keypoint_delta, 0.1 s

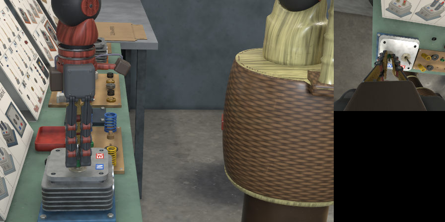R -145 419 902, 0 100 0, -28 0 96, 12. Camera 534, 2 34 94, 100 -5 0

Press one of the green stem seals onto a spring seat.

R501513500500500506503500495
